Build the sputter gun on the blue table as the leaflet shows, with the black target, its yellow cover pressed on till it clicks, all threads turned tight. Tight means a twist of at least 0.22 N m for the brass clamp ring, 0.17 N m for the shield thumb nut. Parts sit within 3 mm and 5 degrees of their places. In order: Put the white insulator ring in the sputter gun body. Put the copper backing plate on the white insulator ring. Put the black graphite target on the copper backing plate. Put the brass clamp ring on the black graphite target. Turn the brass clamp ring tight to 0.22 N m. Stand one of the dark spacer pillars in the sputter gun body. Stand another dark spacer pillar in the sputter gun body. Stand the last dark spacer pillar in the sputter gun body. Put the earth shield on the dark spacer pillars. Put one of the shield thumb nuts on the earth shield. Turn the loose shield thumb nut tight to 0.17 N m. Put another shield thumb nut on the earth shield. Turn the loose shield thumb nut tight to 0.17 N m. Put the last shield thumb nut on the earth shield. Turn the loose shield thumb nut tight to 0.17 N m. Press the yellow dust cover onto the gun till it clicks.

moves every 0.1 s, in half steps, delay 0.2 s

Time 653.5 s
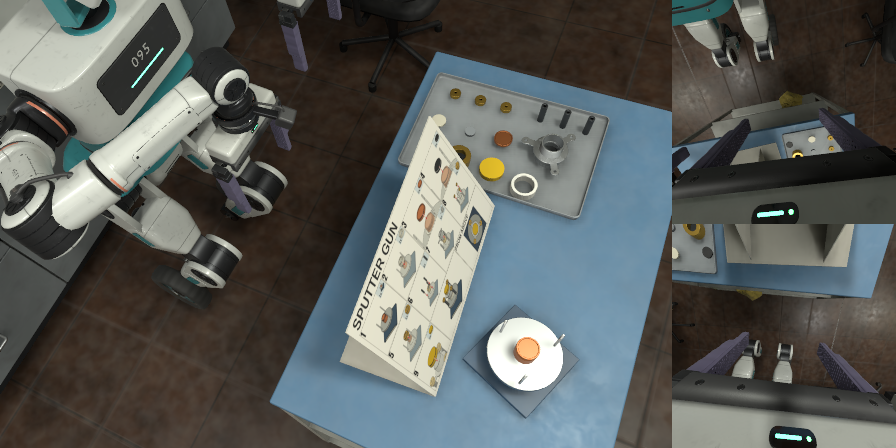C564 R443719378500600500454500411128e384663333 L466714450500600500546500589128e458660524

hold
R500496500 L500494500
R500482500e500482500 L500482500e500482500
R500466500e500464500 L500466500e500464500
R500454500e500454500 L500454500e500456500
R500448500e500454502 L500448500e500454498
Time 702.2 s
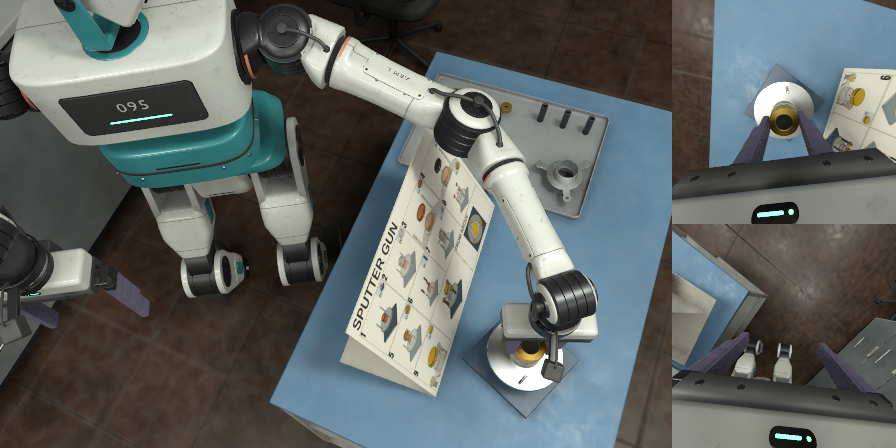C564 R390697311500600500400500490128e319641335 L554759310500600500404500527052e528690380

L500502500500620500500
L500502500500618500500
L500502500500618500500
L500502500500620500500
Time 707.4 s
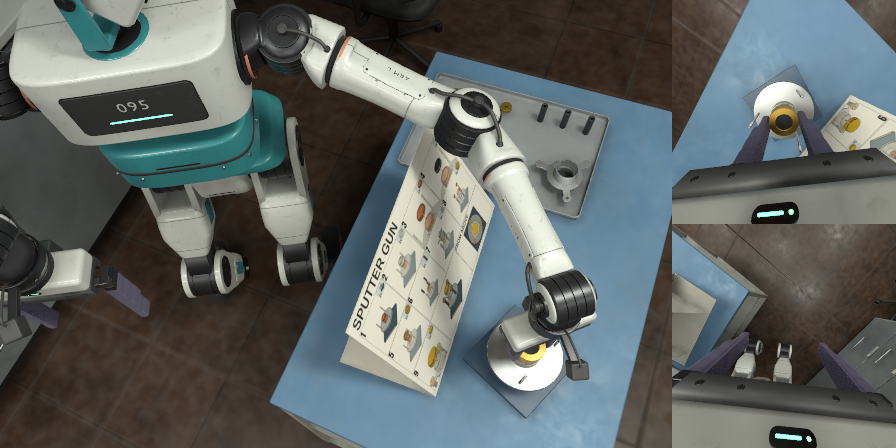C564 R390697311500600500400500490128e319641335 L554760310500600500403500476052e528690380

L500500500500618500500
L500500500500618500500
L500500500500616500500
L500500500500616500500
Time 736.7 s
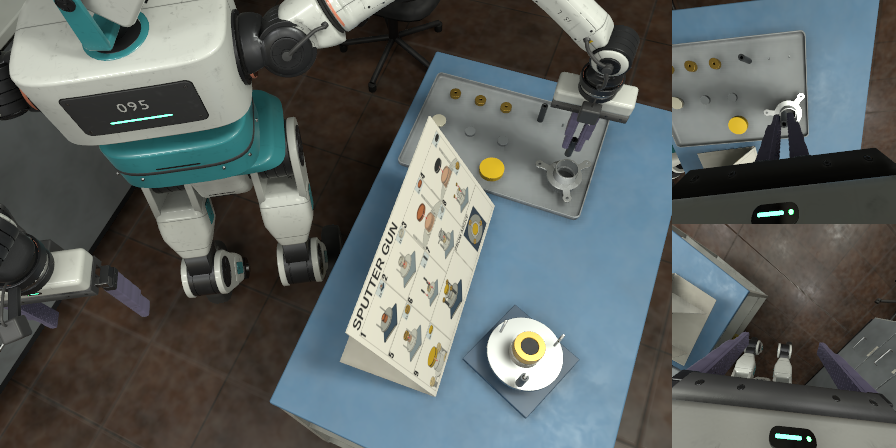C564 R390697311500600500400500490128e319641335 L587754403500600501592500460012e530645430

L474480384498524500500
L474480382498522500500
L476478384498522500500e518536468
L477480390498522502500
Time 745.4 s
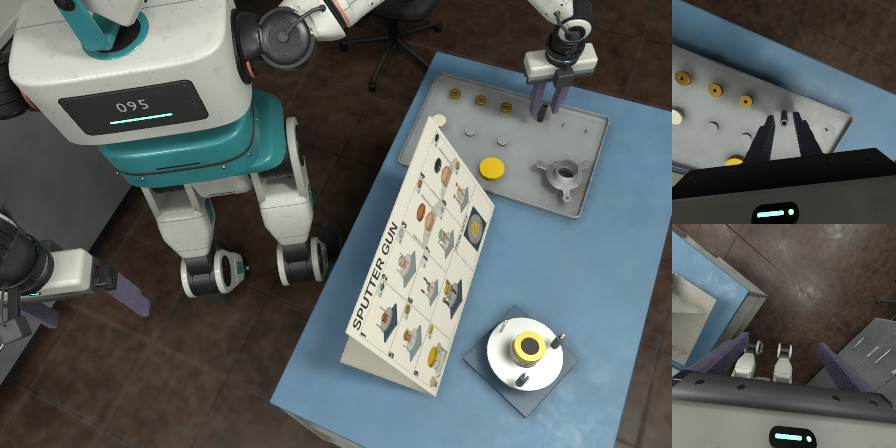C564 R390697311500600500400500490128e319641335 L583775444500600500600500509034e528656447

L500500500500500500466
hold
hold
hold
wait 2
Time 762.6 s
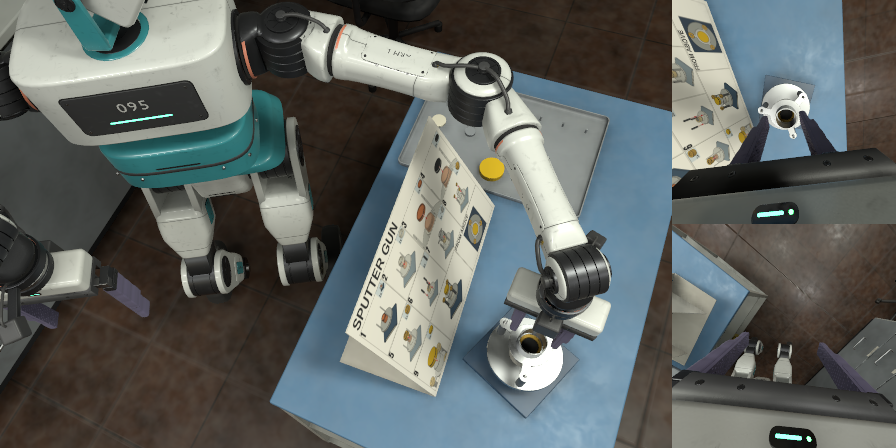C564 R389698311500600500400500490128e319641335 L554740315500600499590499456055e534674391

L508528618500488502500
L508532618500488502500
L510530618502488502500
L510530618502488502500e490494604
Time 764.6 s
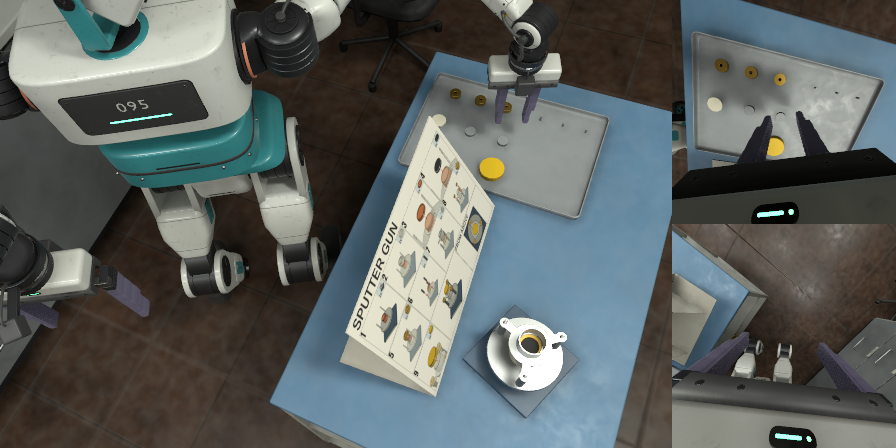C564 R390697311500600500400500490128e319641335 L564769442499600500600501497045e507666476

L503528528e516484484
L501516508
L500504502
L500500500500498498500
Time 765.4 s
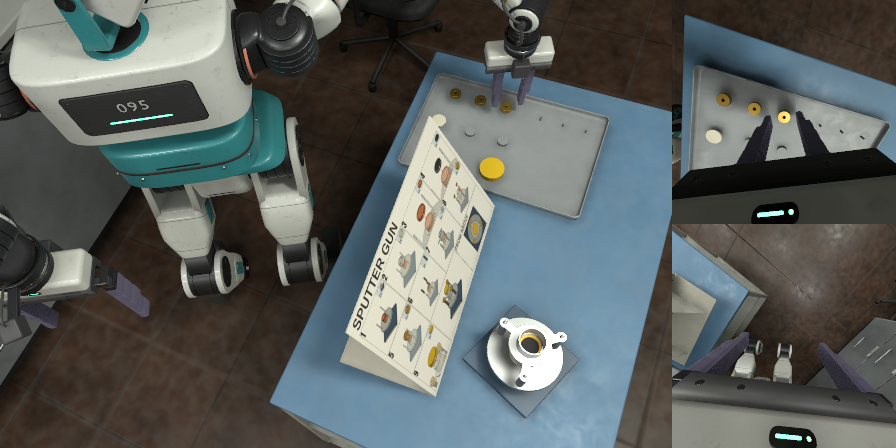C564 R390697311500600500400500490128e319642335 L565776453500600500600500502045e509662473

L502528500
L502526500
L500516500
hold
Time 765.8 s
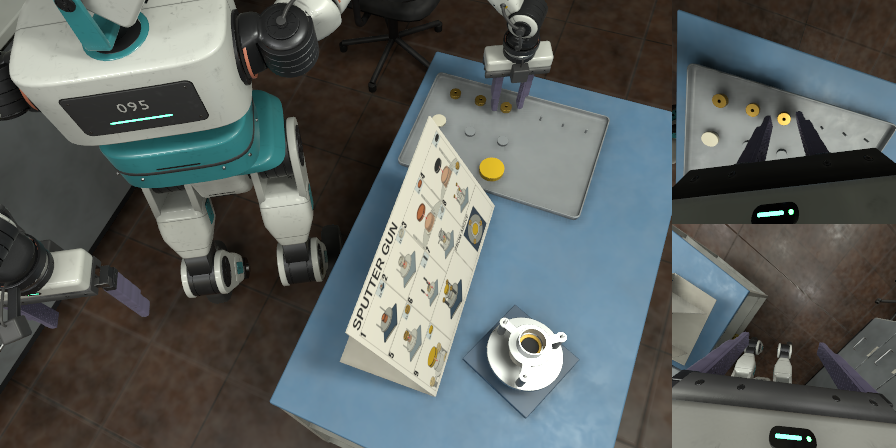C564 R390697311500600500400500490128e319642335 L565780453500600500600500502045e510665472

hold
L500500500500500500460
L500500500500500500460
L500500500500500500460
hold
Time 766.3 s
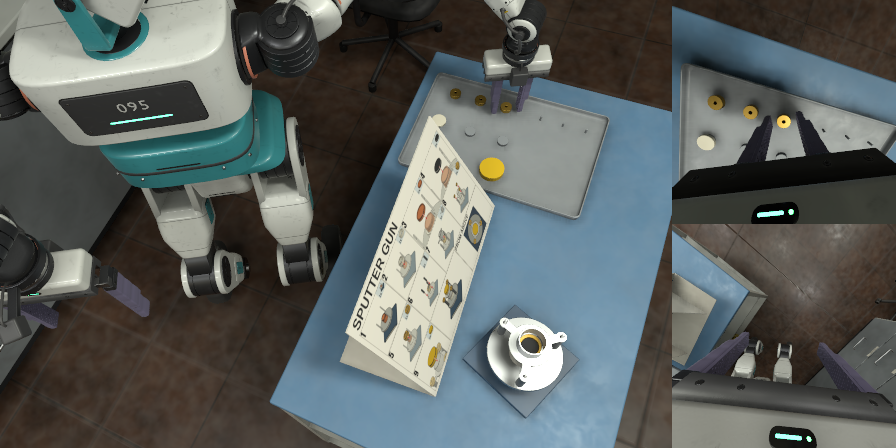C564 R390697311500600500400500490128e319642335 L565782453500600500600500501045e511666472

L500500500500500500460
L500500500500500500476
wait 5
L500482498
L499464490
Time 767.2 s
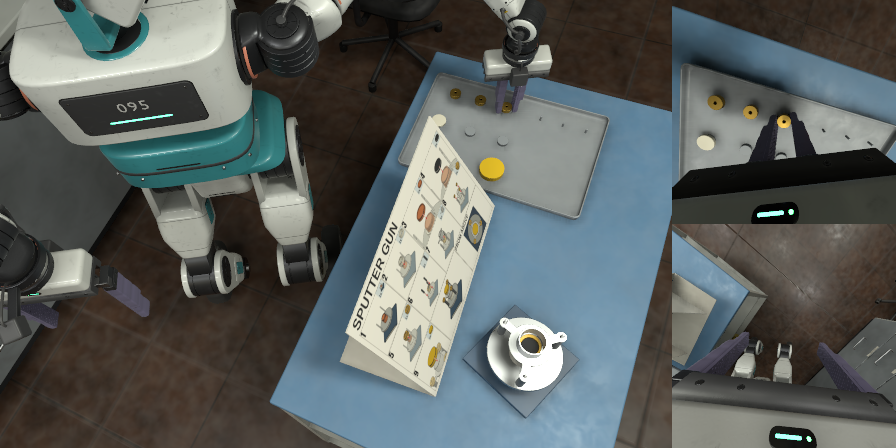C564 R390697311500600500400500490128e319642335 L565782453500600500600500501024e511666472

L496446462e494466499
L492436430e505460487
L491446402e519464474
L488464383500502502500e532476462
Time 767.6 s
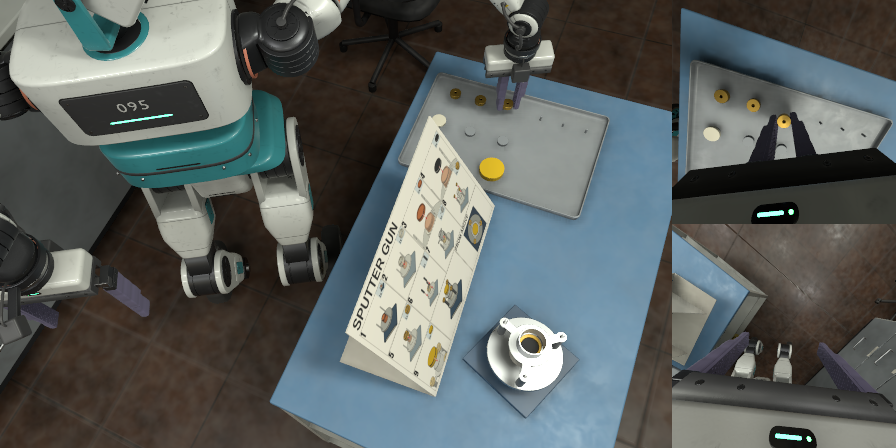C564 R390697311500600500400500490128e319641335 L564773447501600500600499502024e510658471

L487474375e539490457
L487476375
L487474375
L487474375e540508449
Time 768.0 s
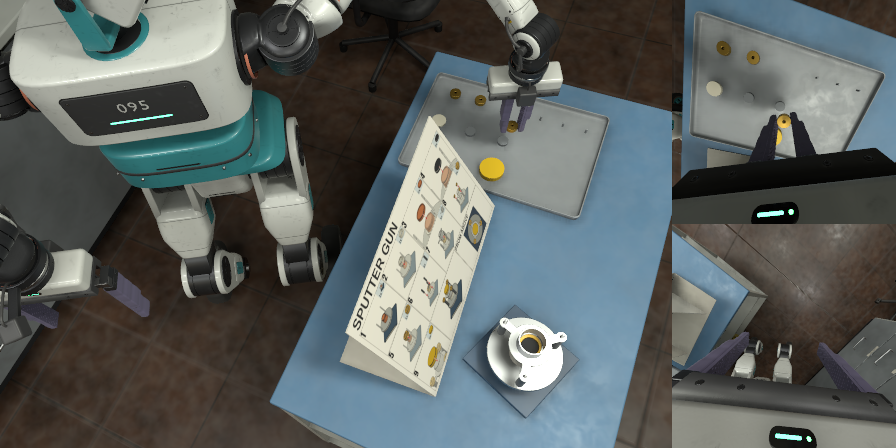C564 R390697311500600500400500490128e319641335 L562764422500600501600500501024e518654462

L487474375e540520449
L489474374e542524443
L490474376498502500500e541526435
L488476377e540532427
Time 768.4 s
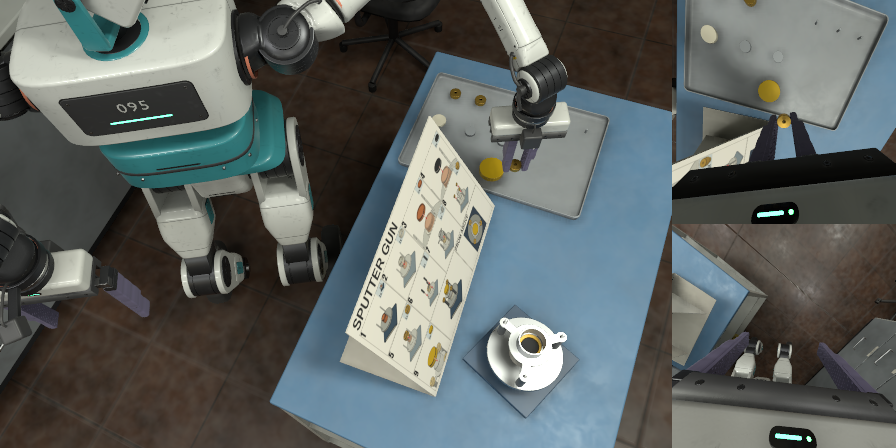C564 R390697311500600500400500490128e319641335 L559759395500600501600500501024e527657450

L487474375e537538421
L489474374e533544418
L490476376e528552410
L487474375
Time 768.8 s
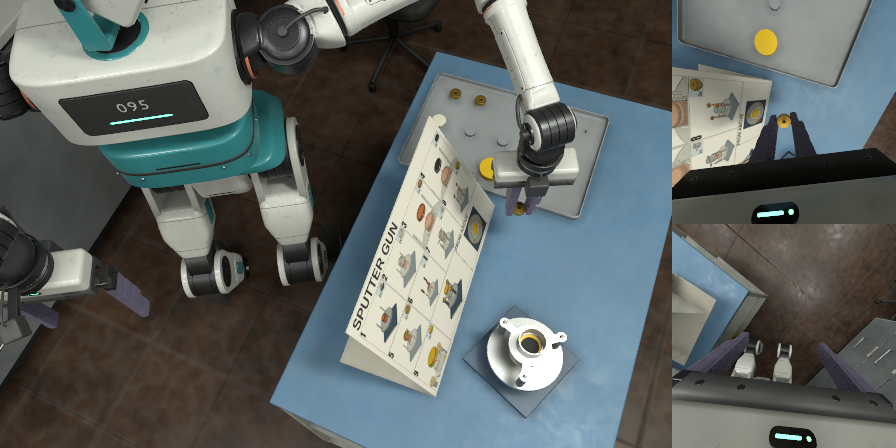C564 R390697311500600500400500490128e319641335 L557753367500600501600500500024e535666433

L487472375
L489474374
L489474374500502498500
L488474377
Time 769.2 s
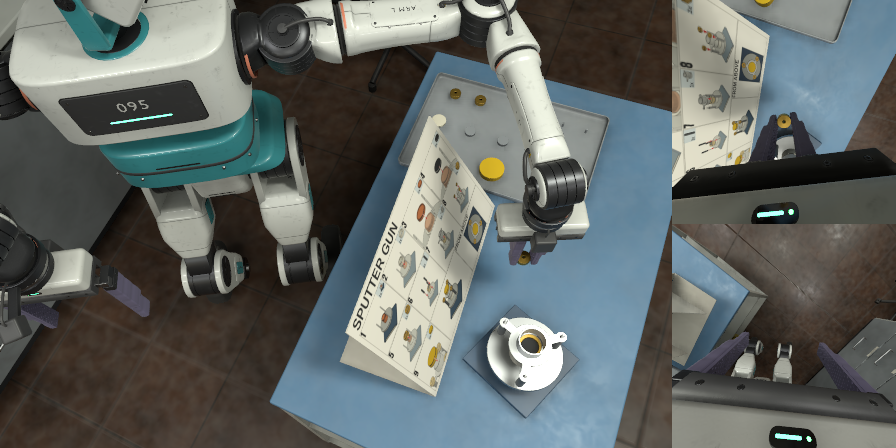C564 R390697311500600500400500490128e319641335 L554747340499600500600501500024e538677410

L487474375
L490478376
L491498386
L495520406
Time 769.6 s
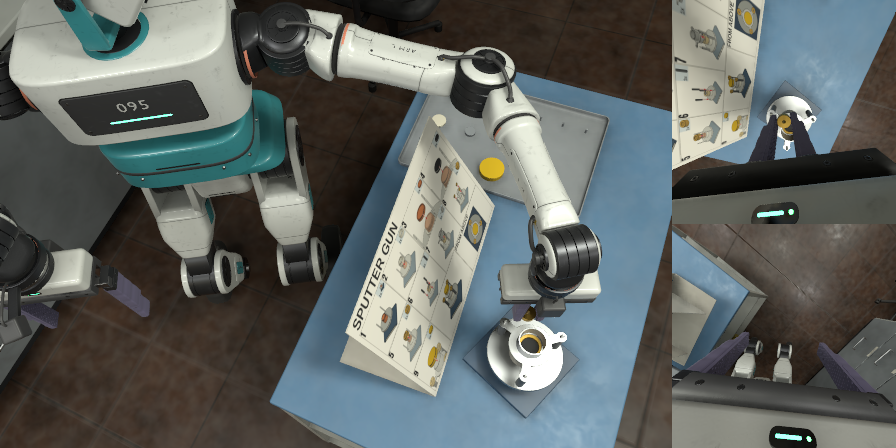C564 R390697311500600500400500490128e319641335 L551742313499600501600501499024e530682380

L500534446
L504538481
L506526499
hold
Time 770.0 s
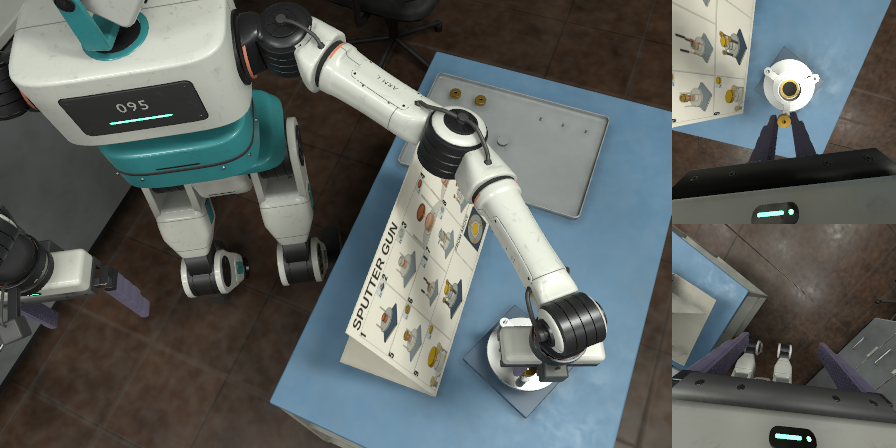C564 R389698311500600500400500490128e319641335 L549745297499600501600501499024e520682365

hold
L502504500500490500500
L504510500500480500500
L502514498500482500500
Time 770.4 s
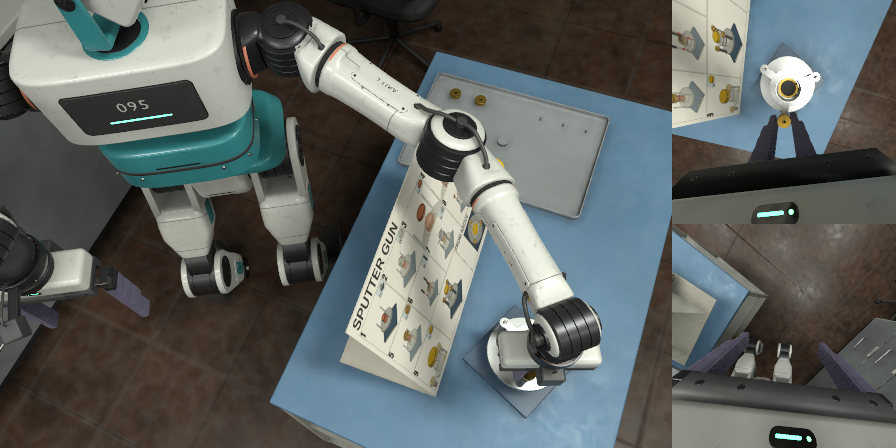C564 R390697311500600500400500490128e319641335 L550748297500600500600500500024e520683366

L500516498
L500518500500498500500
L500518500
hold
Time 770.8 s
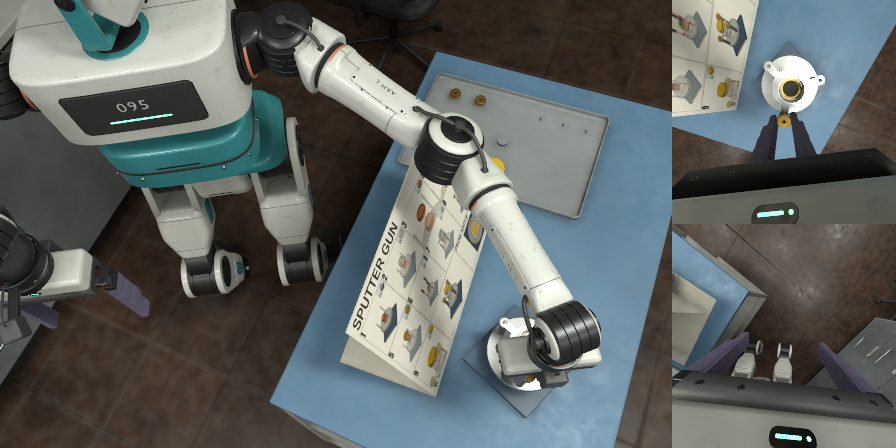C564 R390697311500600500400500490128e319641335 L550751297500600500600500510024e520684365

hold
hold
L502504500498548500500
L502504500498598500500
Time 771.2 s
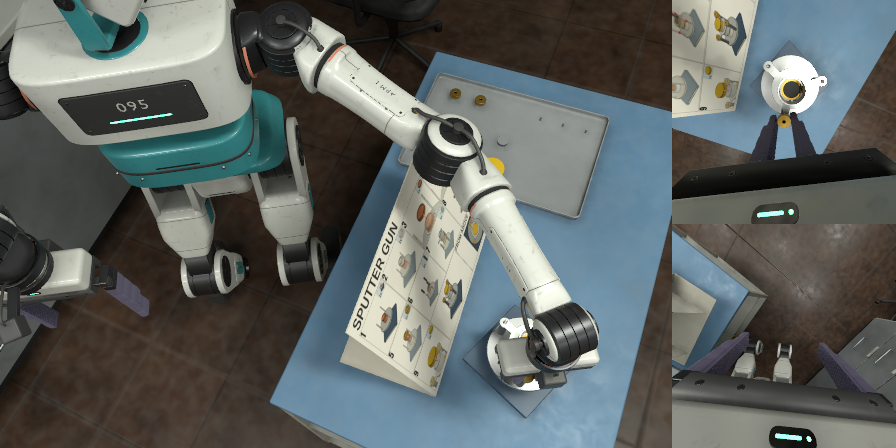C564 R389697311500600500400500490128e319641335 L550753297500600501599500510024e519685365

L502504500500618500500
L502504500500620498500
L500504500500620498500
L500504500500620500500
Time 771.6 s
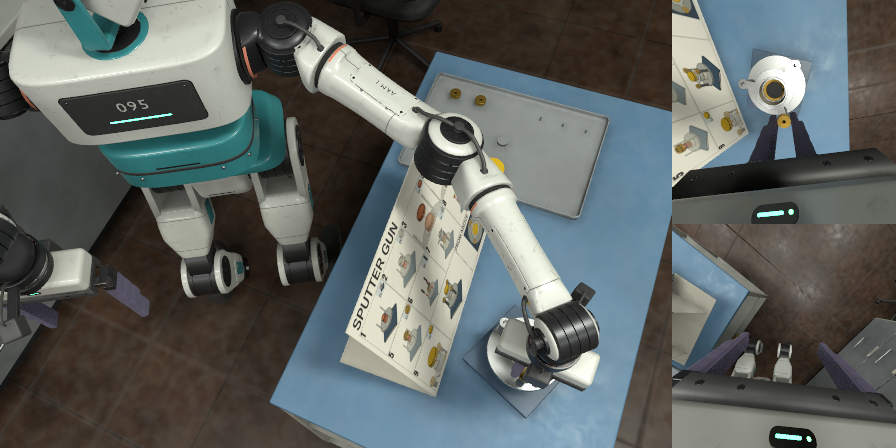C564 R389697311500600500400500490128e319641335 L550753297500600500577500436024e520684365

L500504500500622500500
L500504500500622500500
L500504500500620500500
L500504500500620500500
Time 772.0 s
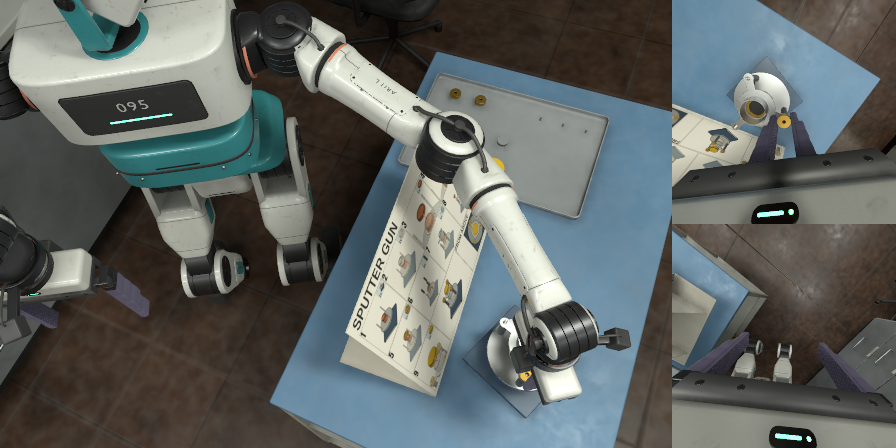C564 R389697311500600500400500490128e319641335 L550753297500600500509500400024e520684366

L500504500500620500500
L500504500500620498500
L500504500500620498500
L500504500500620500500
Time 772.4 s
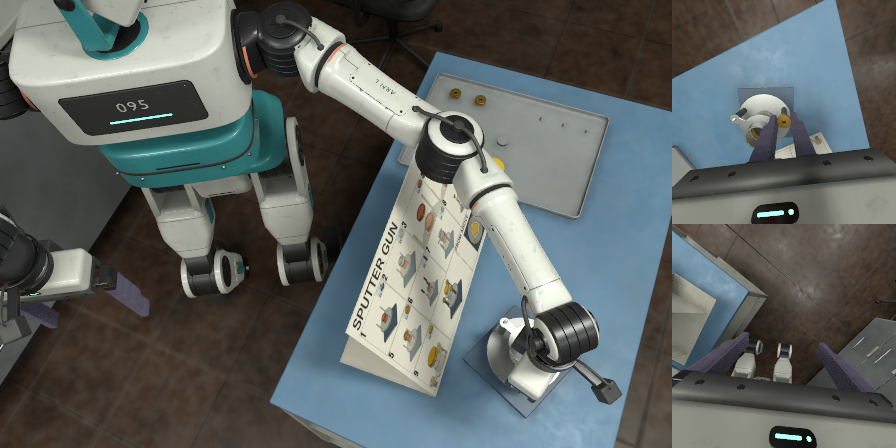C564 R389697311500600500400500490128e319641335 L550753296500600500421500438024e520684366

L500504500500620500500
L500504500500620500500
L500504500502620500500
L500504500502622500500
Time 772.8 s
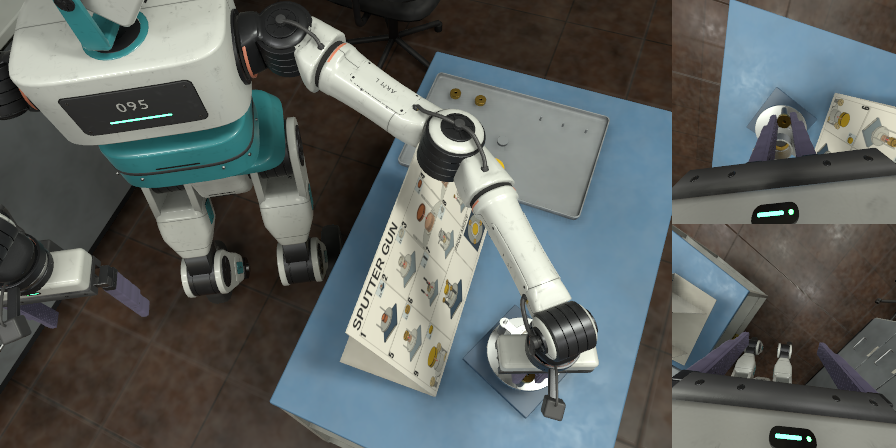C564 R389697311500600500400500490128e319641335 L550753296500600499403500522024e521683366

L500504500500622500500
L500504500500620500500
L502504500500620500500
L502504500500620500500
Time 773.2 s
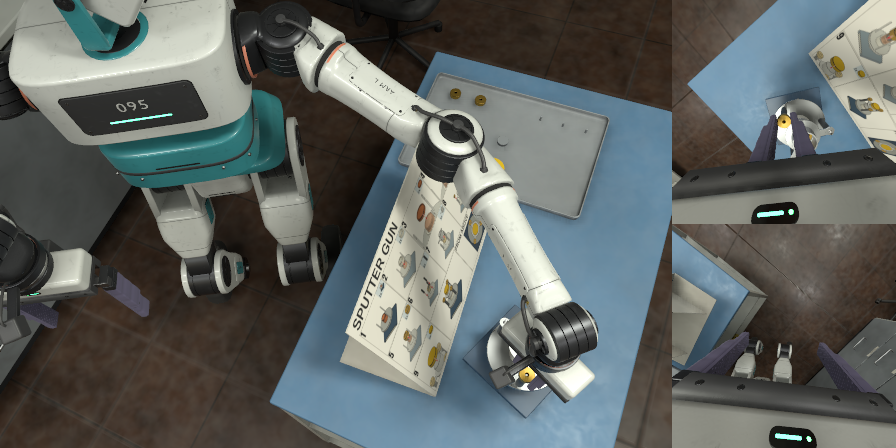C564 R390697311500600500400500490128e319641335 L550753297500600500457500590024e520683365

L502504500500620500500
L502504500500620498500
L502504500500620498500
L502504500500612500510
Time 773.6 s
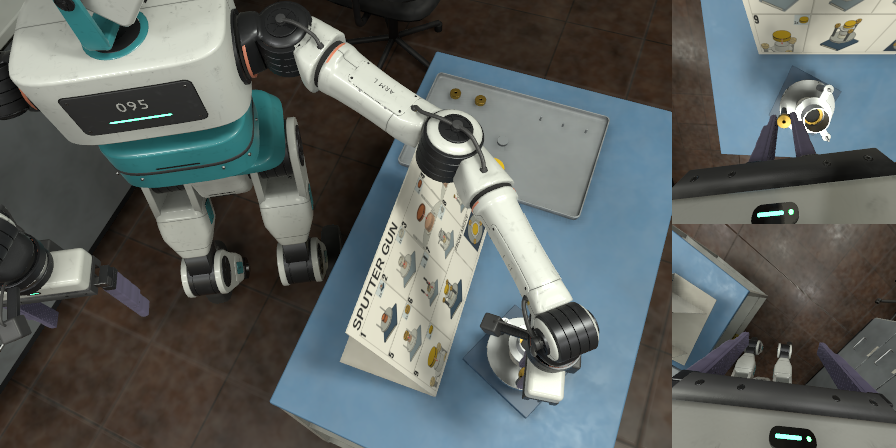C564 R389697311500600500400500490128e319641335 L550753297499600500533500595024e520683365

L500504500500570500507
L500504500500526500500
hold
hold
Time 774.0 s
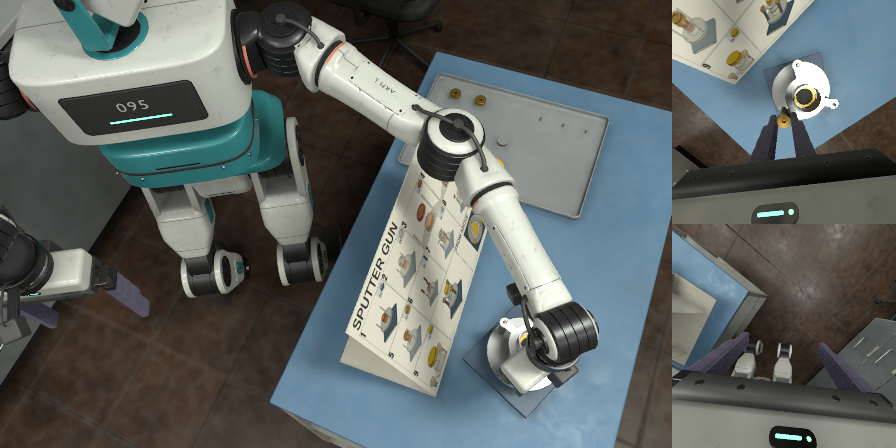C564 R390697311500600500400500490128e319641335 L550753297500600500583500556034e520682366

hold
L500498500500492500500
L500500500500452500500
L500500500500408500500
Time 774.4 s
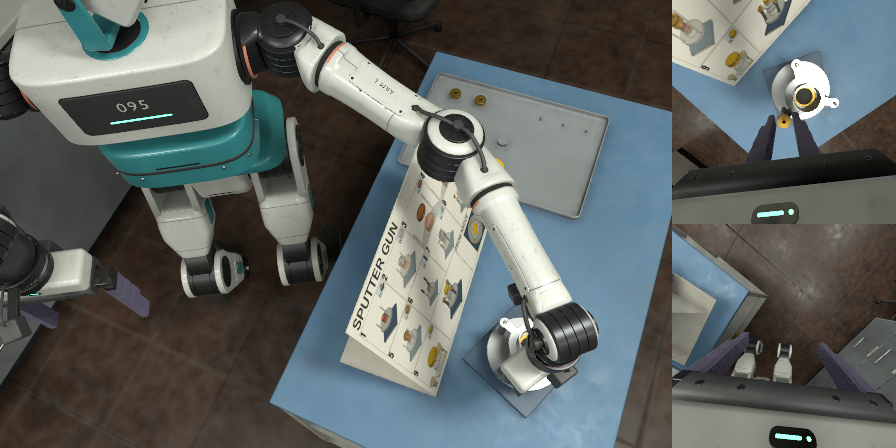C564 R390697311500600500400500490128e319641335 L550754297500600500582500558031e520683365

L500500500500388500500
L500498500500384500500
L500500500500384500500
L500500500500384500500
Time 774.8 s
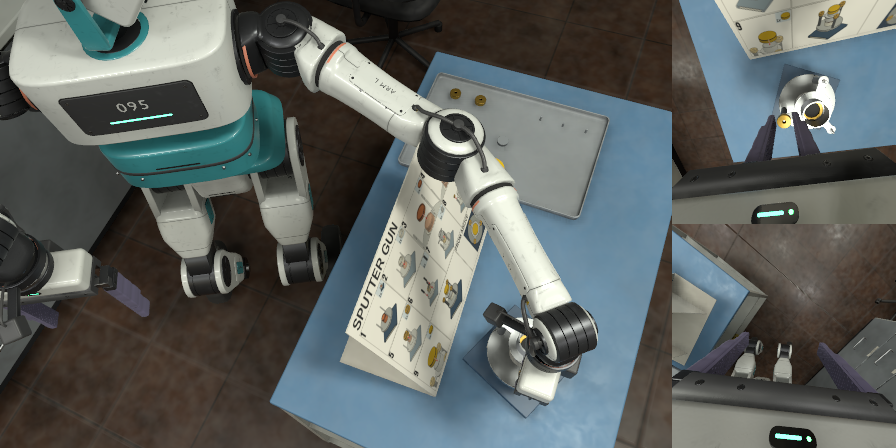C564 R390697311500600500400500490128e319641335 L550753296500600500519500598031e521683366

L500500500500384500500
L500500500500384500500
L500500500500382502500
L500500500500382500500
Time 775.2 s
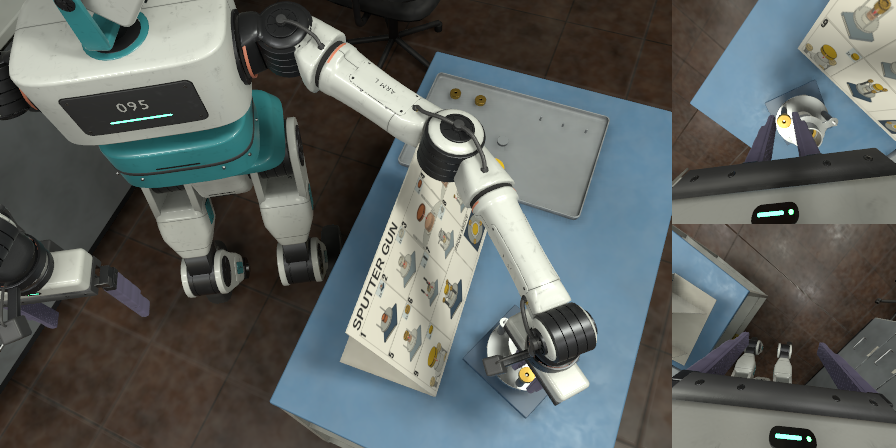C564 R390697311500600500400500490128e319641335 L550753297500600500437500578031e520683366

L500498500500384500500
L500498500500384500500
L502500500500384500500
L500502498500384500500
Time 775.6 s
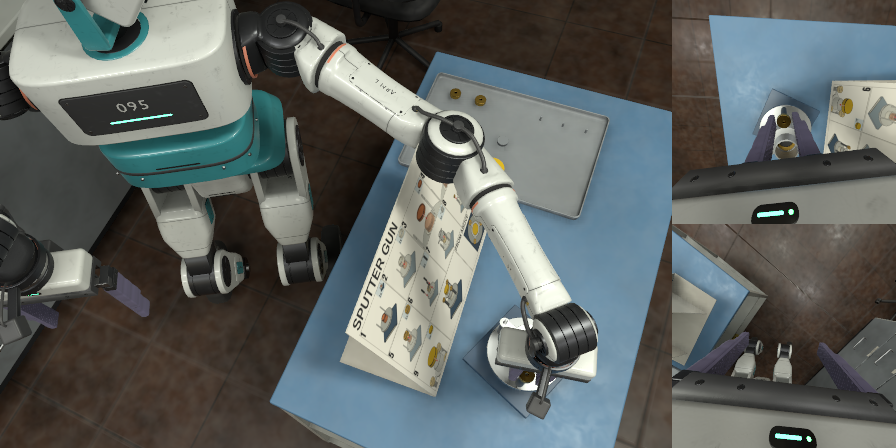C564 R390697311500600500400500490128e319641335 L550753297500600500400500501031e520683365

L500500500500384500500
L500500500500384498500
L500500500500384498500
L500500500500384500500
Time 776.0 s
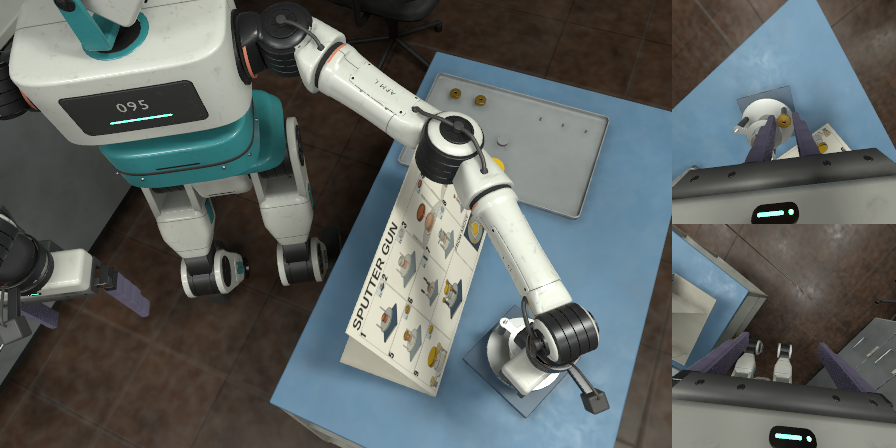C564 R390697311500600500400500490128e319641335 L550753297500600500435500424031e520684365

L500500500500384500500
L500500500500382500500
L500500500500382500500
L500500500500384500500
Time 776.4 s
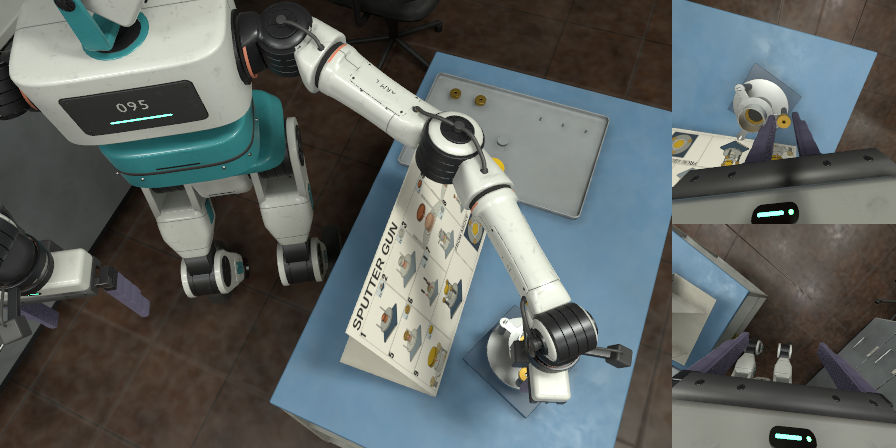C564 R390697311500600500400500490128e319641335 L550753296500600500517500401031e520684365

L500500500500384500500
L500498502500392500482
L500498502500432500500
L500500500
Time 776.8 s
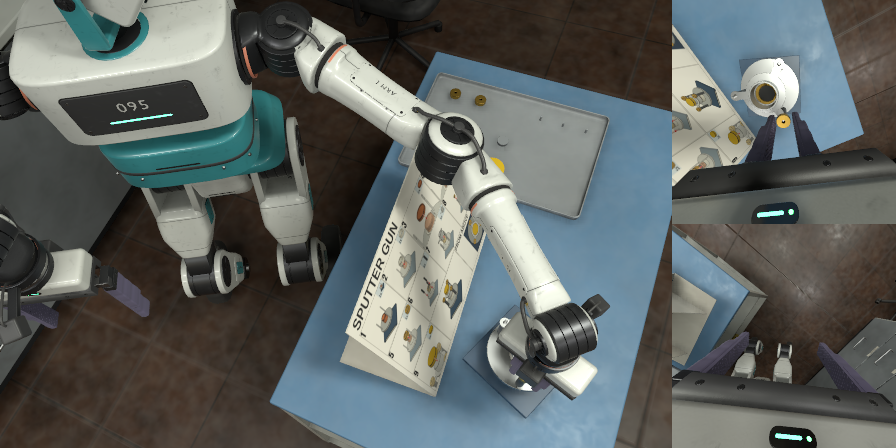C564 R390697311500600500400500490128e319641335 L550753297500600500585500448031e520684365

hold
L500500498500500500500
hold
L500500498500508500500
L500500498500548500500
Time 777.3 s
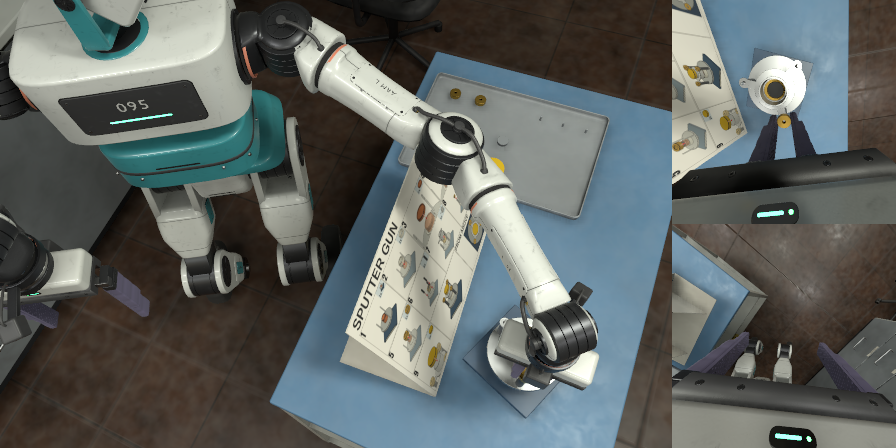C564 R390697311500600500400500490128e319641335 L550753297500600500591500458024e520684365

L500500498500592500500
L500500500500614500500
L500500500500618500500
L500500500500616502500
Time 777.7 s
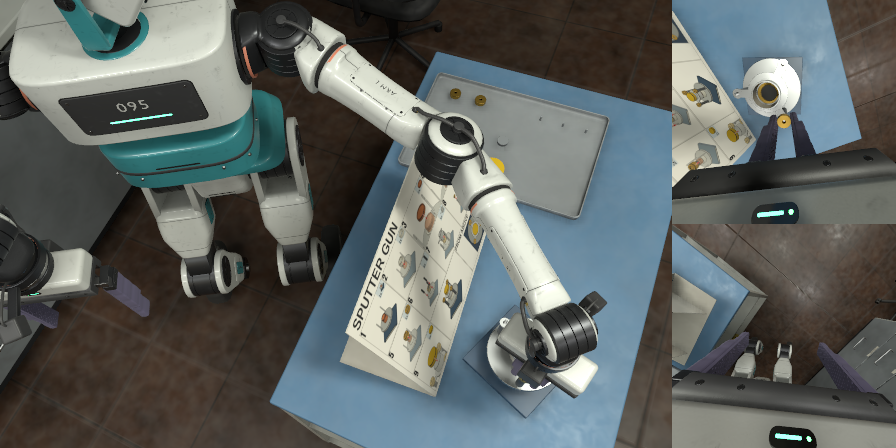C564 R390697311500600500400500490128e319641335 L550753297500600501570500429024e520684365

L500500500500616502500
L500500500500616500500
L500500500500616500500
L500500500500616500500
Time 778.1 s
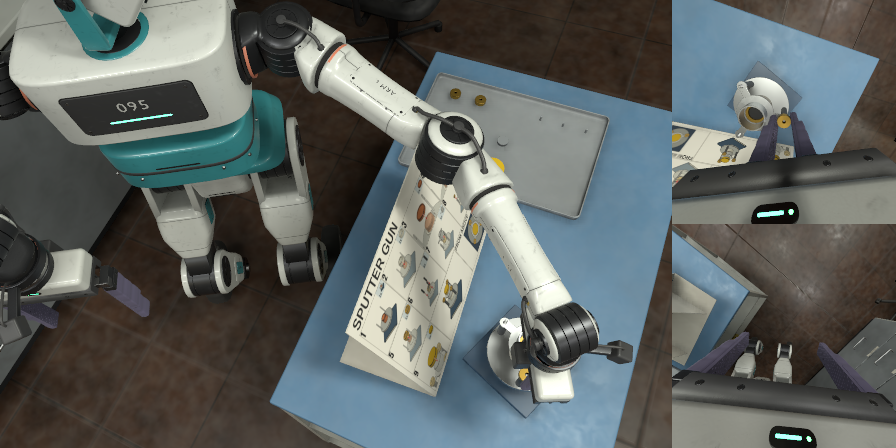C564 R390697311500600500400500490128e319641335 L550753297500600500479500402024e520684365

L500500500500616500500
L500500500500618500500
L500500500500618500500
L500500500500616500500
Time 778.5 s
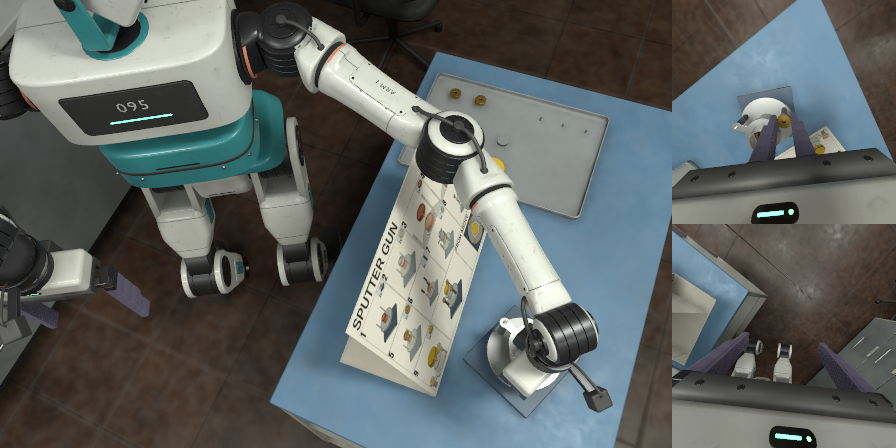C564 R390697311500600500400500490128e319641335 L550753296500600500412500453024e520683365

L500500502500616500500
L500500502500616500500
L500500502500616500500
L502500500500616500500
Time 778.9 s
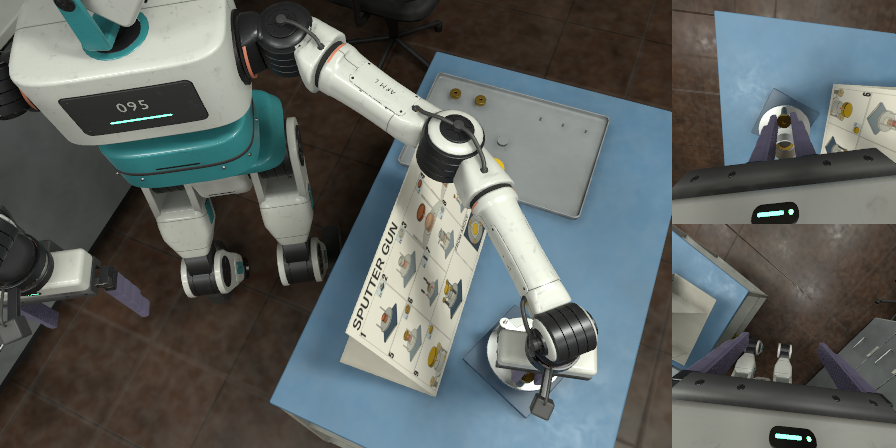C564 R390698311500600500400500490128e319641335 L550753296500600500407500538024e521683366

L502500500500616500500
L502500500500616500500
L502500500500618500500
L502500500500618498500
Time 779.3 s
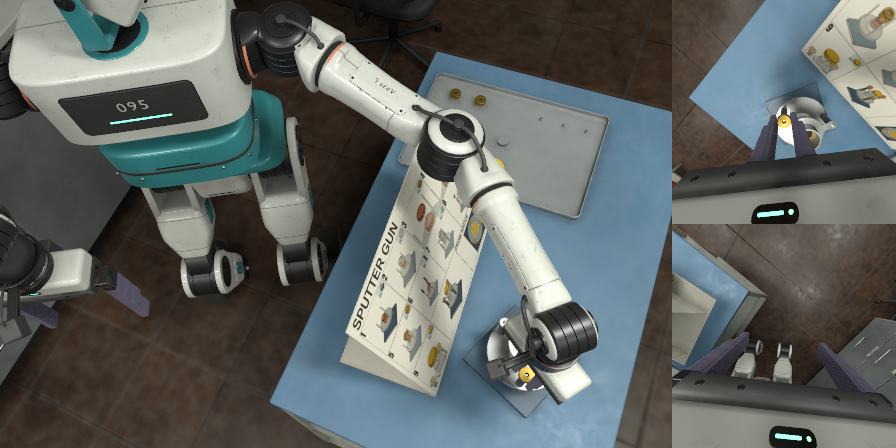C564 R389697311500600500400500490128e319641335 L550753297500600500470500595024e520683365

L502500500500616498500
L502500500500616500500
L502500500500608500510
L502500500500568500507
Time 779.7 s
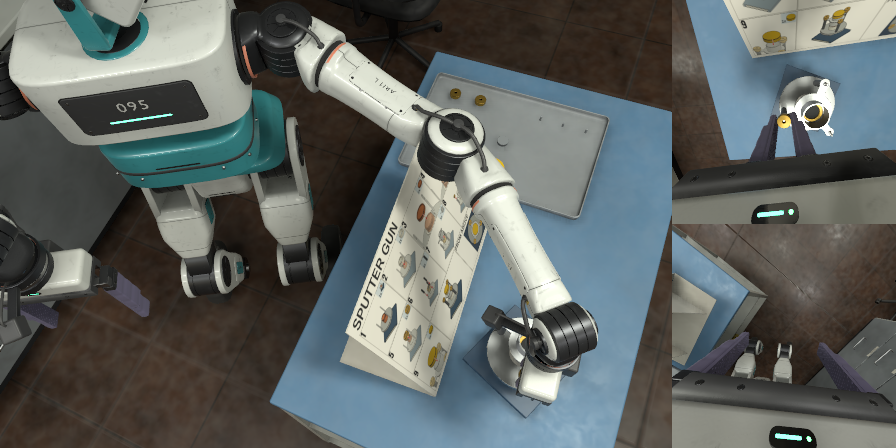C564 R390697311500600500400500490128e319641335 L550753297500600500554500584024e520682365

hold
L502500498500504498500
hold
hold
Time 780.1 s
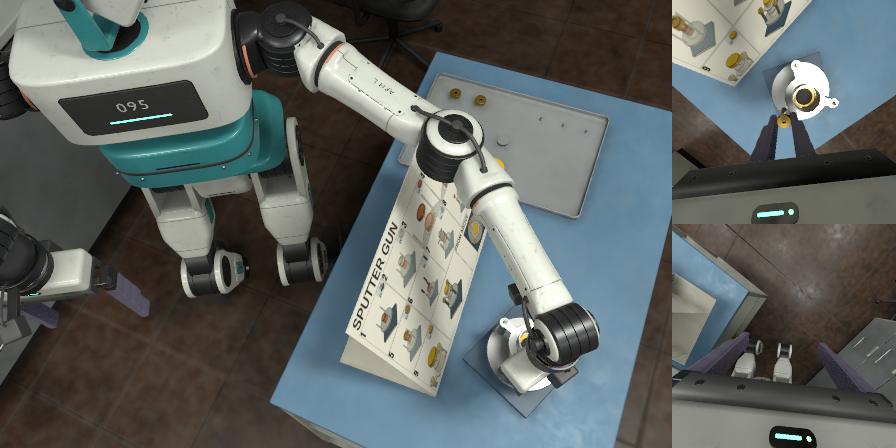C564 R390697311500600500400500490128e319641335 L550753297499600500583500555028e520682365

hold
hold
L500500500500450500500
L500500500500402500500
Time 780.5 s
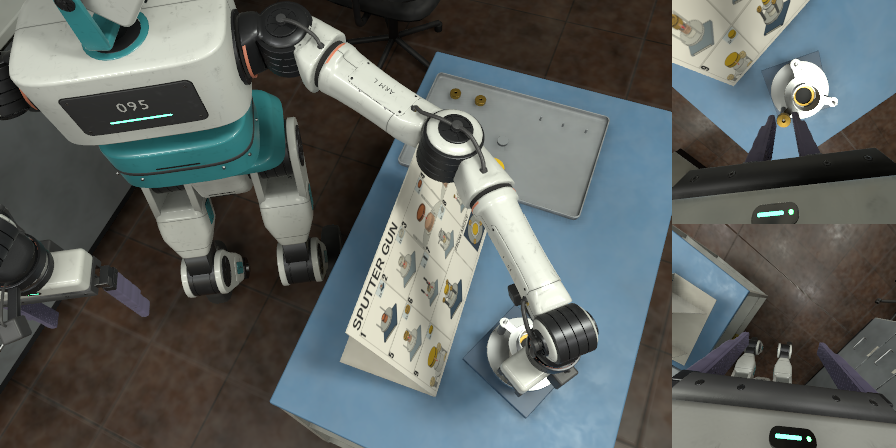C564 R390697311500600500400500490128e319641335 L550753296500600500583500555031e520682365

L498502500500384500500
L498502502500384500500
L500500502500384500500
L502500500498384500500
